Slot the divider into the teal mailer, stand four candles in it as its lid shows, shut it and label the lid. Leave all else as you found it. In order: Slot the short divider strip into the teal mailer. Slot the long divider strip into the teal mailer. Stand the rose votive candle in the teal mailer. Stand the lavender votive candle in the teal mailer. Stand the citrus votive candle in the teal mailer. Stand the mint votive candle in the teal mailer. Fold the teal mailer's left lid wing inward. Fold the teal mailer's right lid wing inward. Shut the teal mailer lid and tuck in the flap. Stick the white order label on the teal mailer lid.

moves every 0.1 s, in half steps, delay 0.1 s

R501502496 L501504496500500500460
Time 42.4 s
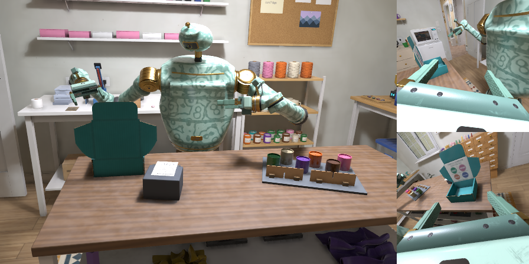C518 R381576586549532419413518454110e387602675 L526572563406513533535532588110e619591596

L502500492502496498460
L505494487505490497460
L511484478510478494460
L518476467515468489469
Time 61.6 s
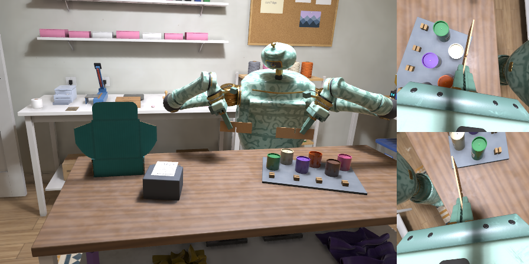C518 R536596562546588494488499401002e470583614 L609598554454588505511500599002e702573566

R483500523
R494502507 L500502500
hold
hold
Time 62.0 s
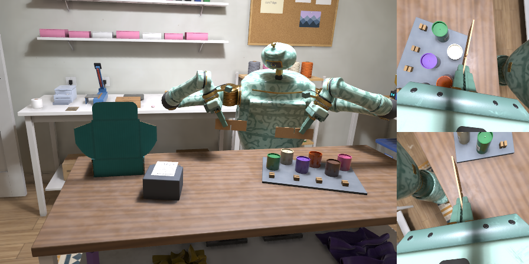C518 R532596566547588495489500401002e468582621 L609598554453588505511500599002e702573566

hold
hold
R500502502
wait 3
B500499500
B500496501
R500502502 B500491502
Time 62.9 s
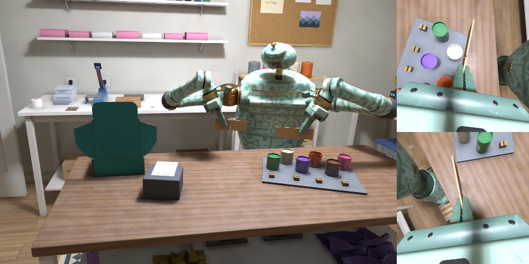C518 R532596566546588495489500401002e467582621 L609598554453588505511500599002e701573566

B500486503
B500482503
B499478504
B499474505
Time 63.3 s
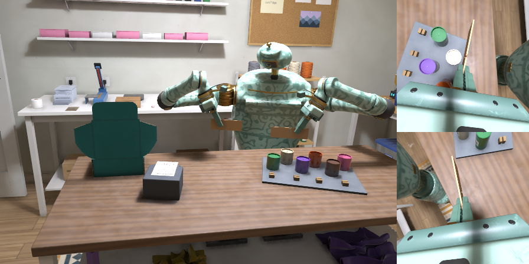C518 R526596567547588496490500400002e462582621 L603598555453588505510500599002e697573568

R500502502 B500469506
B500465506
B499461507
B499458508
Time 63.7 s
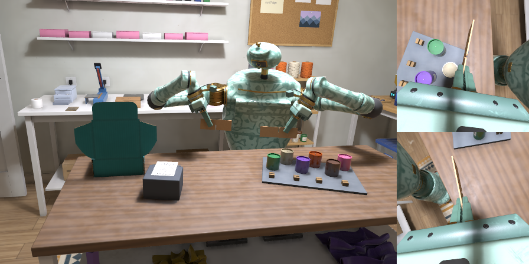C518 R514596567547588497492500400002e450582620 L591598556453588504508500600002e685573571

B500454509
B500451509
B500448510
B500446510
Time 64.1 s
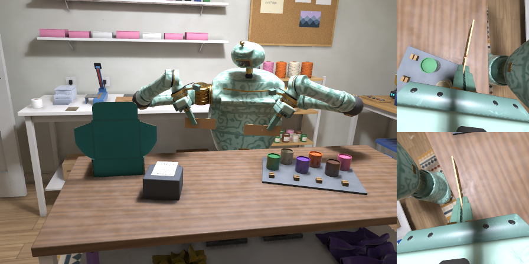C518 R497596569547588497495499400002e432582618 L574597561453588502506501600002e668573575

B500443511
B500440511
B499438512
B499437512
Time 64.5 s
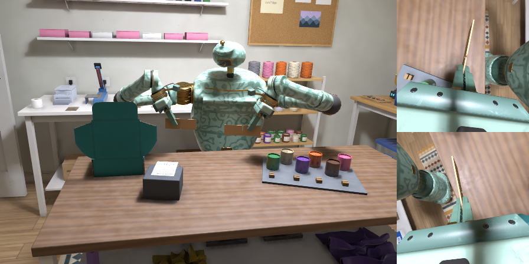C518 R475596566547588499498500400002e410582614 L553598561453588501502500600002e646574579

B499436512
B499434512
B499434512
B500434513
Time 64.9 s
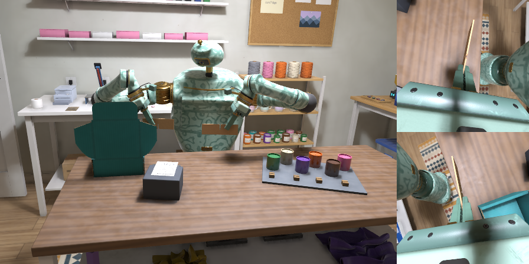C518 R451596565547588501502500400002e384582610 L529598562453588499499500600002e622574584

B500435513
B499435512
L500502498 B499435512
B500436512
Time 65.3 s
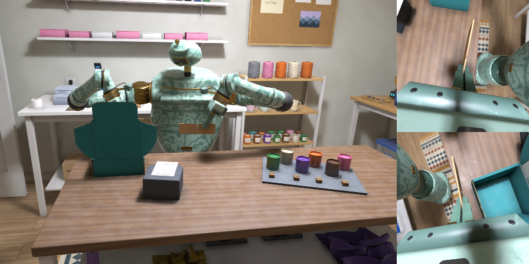C518 R427596562547588503505500400002e358582605 L505598563453588498495500600002e597573588

B500437512
B499439511
B499441511
B500444511
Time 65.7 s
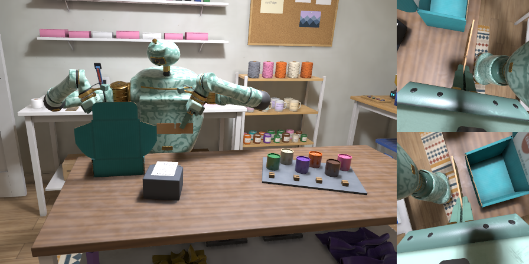C518 R403596559547588504509500400002e334582599 L481598562453588496491500600002e572573591

B500447510
B499449509
B499452509
B500455509
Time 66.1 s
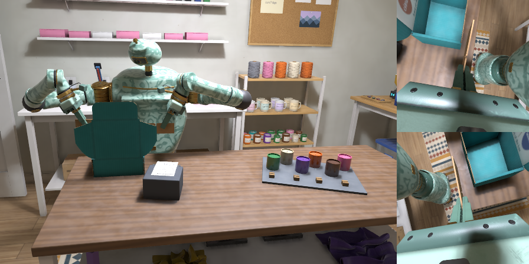C518 R384596556546588506512500401002e312582593 L462598561454588495488500599002e551573592

B500459508
B499463507
B499466506
B500471505
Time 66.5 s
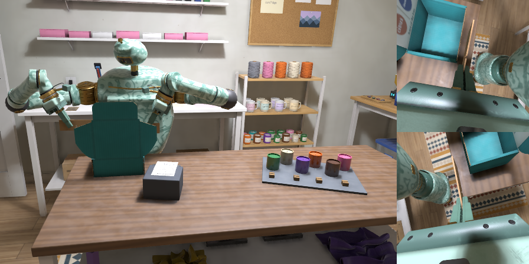C518 R370596553546588507514500401002e296582588 L447598560454588494486500599002e535573593

B500475505
B500479504
B500484503
B500488502
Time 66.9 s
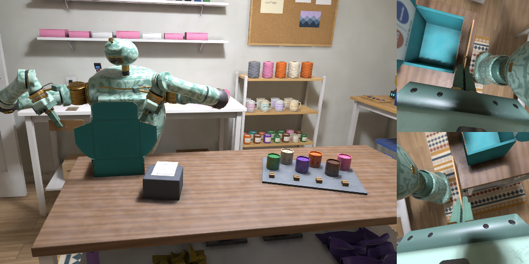C518 R361596551546588507516500401002e286582585 L438598559454588493485500599002e525573593

B499493501
hold
hold
hold
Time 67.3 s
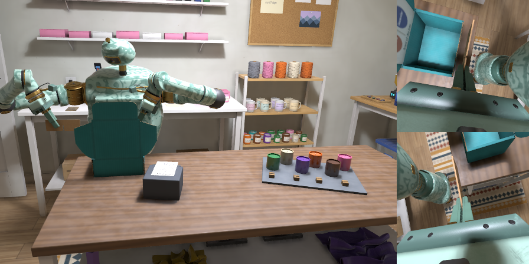C518 R359596550546588507516500401002e283582584 L436598559454588493485500599002e522573594

hold
hold
hold
L501504494
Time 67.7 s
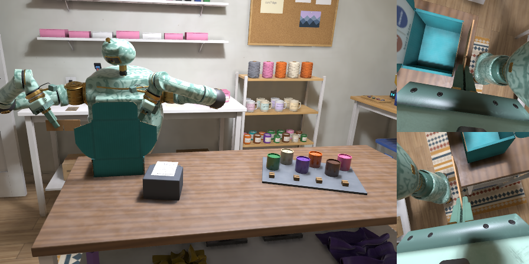C518 R359596550546588507516500401002e283582584 L436598559454588493485500599002e522573594

L498504483
L493506468
L490510444
L486514423
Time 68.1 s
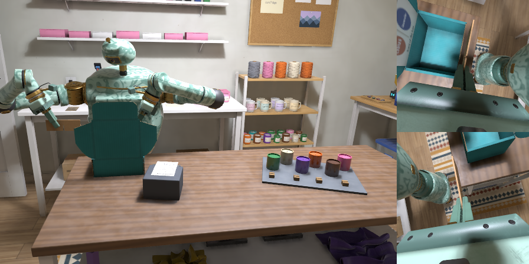C518 R359596550546588507516500401002e283582584 L435599554454588493485500599002e520573592

L484520415
L483522418
L487520438
L493514457498498502500
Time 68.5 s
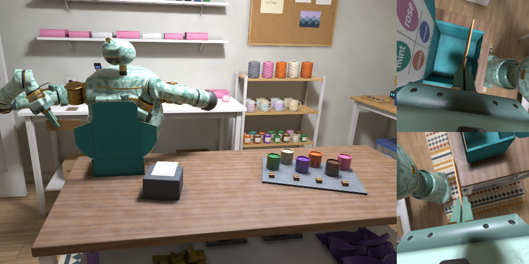C518 R359596550546588507516500401002e283582584 L432603538454588493485499599002e512574585

L499510477
L500506490
hold
hold
hold
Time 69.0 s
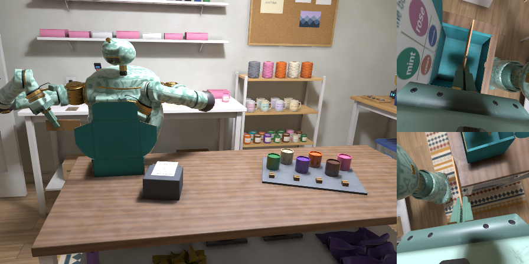C518 R359596550546588507516500401002e283582584 L431604534453588492484500599002e509575583

hold
L501502496
L502502492
hold
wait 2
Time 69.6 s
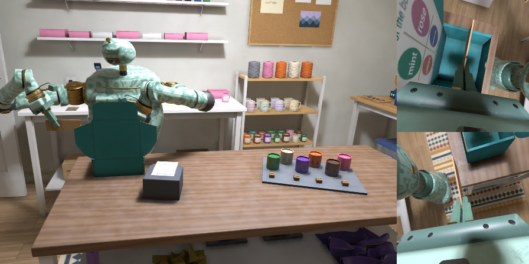C518 R359596550546588507516500401002e283582584 L431604534453588492484500599002e509574583

L501512494
L502526492
L504548491
L504564491498500500500
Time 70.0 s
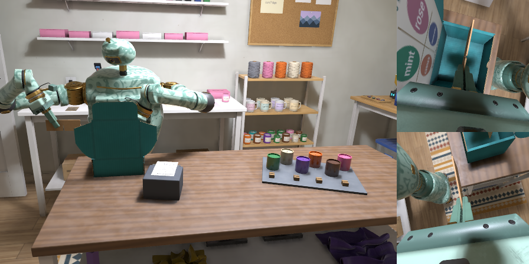C518 R359596550546588507516500401002e283582584 L432607533453588492484500599002e509576583

L504570493
L501566494
L501548496
L501530496
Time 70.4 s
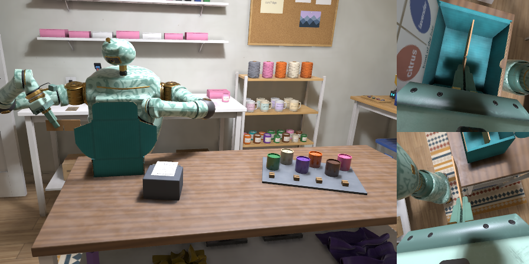C518 R359596550546588507516500401002e283582584 L432621532453588492484501599002e510583584

hold
L500506498
hold
hold
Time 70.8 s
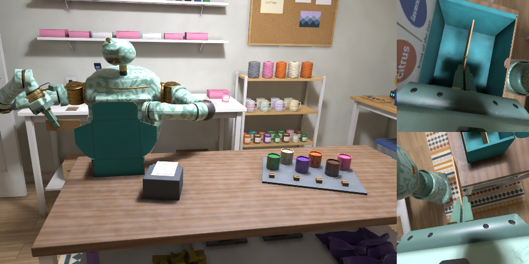C518 R359596550546588507516500401002e283582584 L432623532453588491484501599002e510585584

L501504496
L501508496
L501512496
L501512496
L501514496
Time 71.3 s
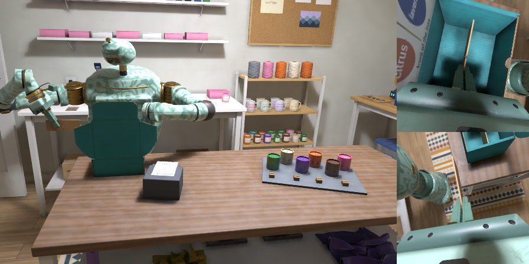C518 R359596550546588507516500401002e283582584 L432624532453588491484501599002e510586584

L501514496
L501504496
hold
hold
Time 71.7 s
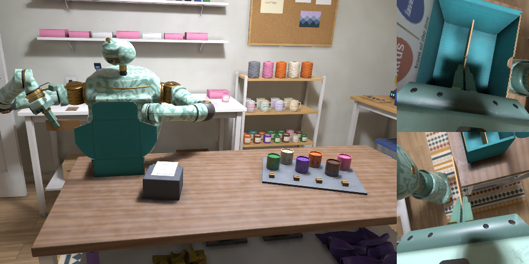C518 R359596550546588507516500401002e283582584 L432625532454588491484501599002e510586584

hold
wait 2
L500504498500500500512
hold
L499504496
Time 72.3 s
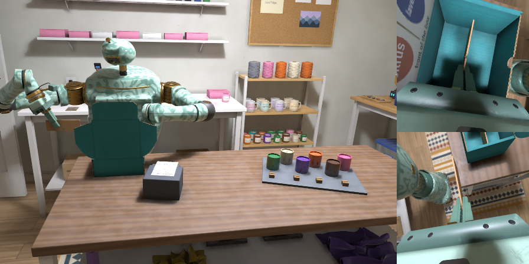C518 R359596550546588507516500401002e283582584 L432625532454588491484502599004e510586584

L499502496
hold
R512502494500508500500 L501496496
R526504492500518500500 L503486497
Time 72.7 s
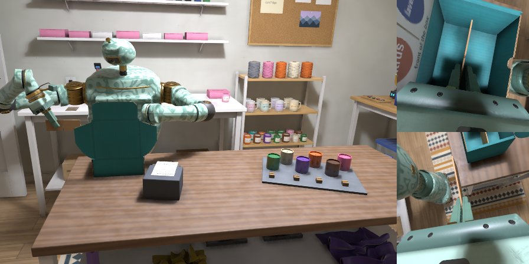C518 R359596550546588507516500401002e283582584 L432625532454588491484502599014e510586584

R550504489500532500500 L507466497
R569504485500544498500 L510446500
R582504481500552498500 L520428502502496500500
R586506480500558498500 L528422504502490500500
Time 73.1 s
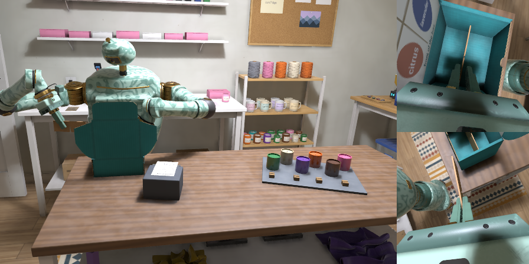C518 R369597548546589497493500400002e288584579 L433618532453588491484502599014e511582584

R587506478500560498500 L534432505500478500500
R586506480500560498500 L538448506500464502500
R586508480500560500500 L541466507500452502500
R586510480500560500500 L543474508500444502500
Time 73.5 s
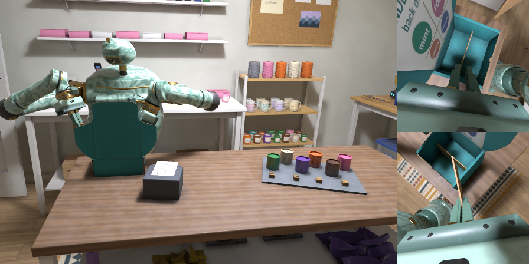C518 R387598545541588478452501412002e302585566 L440603534455588484468501595014e516575588

R584510482500560498500 L543480508502442502500
R584510484500560498500e601456459 L543484510502440502540
R584510484500560500500e604434468 L545486510500440502540
R584512484500558500500e605422478 L547486510500440502540
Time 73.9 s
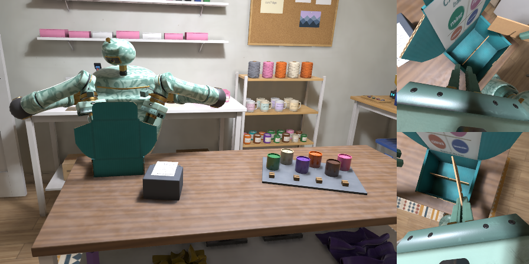C518 R405599541528588462419501442002e323579555 L449597536465588466431501573014e523572595

R573520486500552500500e594432490 L546490512500442502522
R560528487500544498500e584450498 L544490512500442502500
R541540493500530498500e553472502 L542494512500444502500
R522552495502516500500e526486502 L541496511500446502500
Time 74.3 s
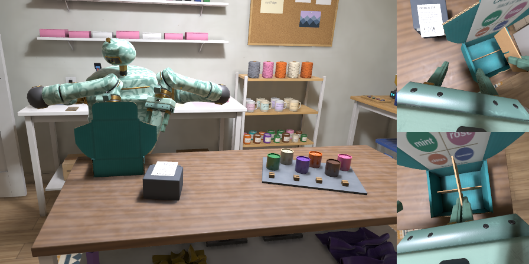C518 R421603539511588454403500477002e344567552 L460594539483587453407501536066e527569600

R507548495e510498500 L533498509502456502500
R500536498 L523500505502470502500
R500522498e498496500 L512502501500484500500
Re498486502
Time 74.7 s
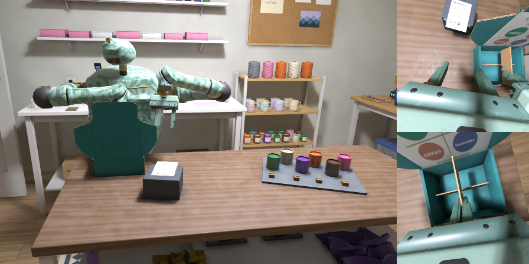C518 R424612538508588454401500484002e347568552 L467593542497587450400499504066e528567602

hold
hold
hold
hold
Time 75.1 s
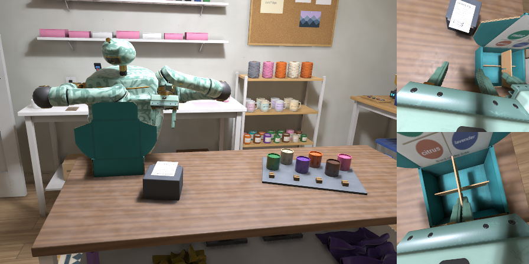C518 R424613539508588454401500484002e347567552 L467593542499586450400500501066e528566602

R501504496
R501504494
R501504494
hold
